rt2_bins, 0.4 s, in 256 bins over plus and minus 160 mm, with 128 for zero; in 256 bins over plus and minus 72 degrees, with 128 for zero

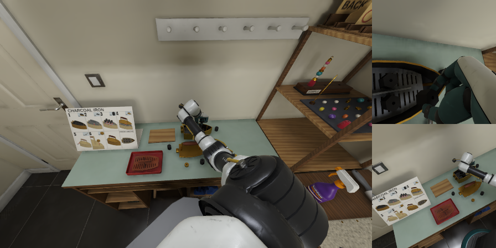R 450 -537 115, -19 7 -98, 17 -98 -11, 12, tips 15 28 124, 15 64 125, 6 45 63, -10 41 56, -22 42 51. Base. Camera 54 -58 761, 53 -46 -72, -66 -75 0

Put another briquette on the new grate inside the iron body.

0 129 128 124 128 128 128 255 128 128 128 128 128 128 128 128 128 128 129 127 128 128 128 128 128 128
